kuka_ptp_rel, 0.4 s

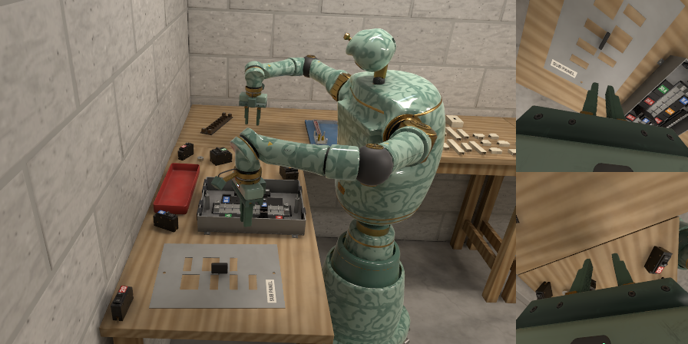R joints 125 87 -115 115 -123 110 -77, 388 -443 985, 1 1 -100, -94 35 0, 36. L joints 112 46 -103 82 133 -107 77, 561 307 1013, 1 1 -100, 15 -99 -1, 15. Torso joints 301. Base. Camera 759 1234 1661, -21 -86 -47, -98 21 4

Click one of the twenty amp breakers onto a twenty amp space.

R: PTP_REL {A1 -1.63, A2 0.57, A3 -0.62, A4 -0.51, A5 -0.17, A6 -2.43, A7 0.28}
L: PTP_REL {A1 0.04, A2 0.01, A3 -0.02, A4 0.10, A5 0.00, A6 -0.01, A7 0.09}
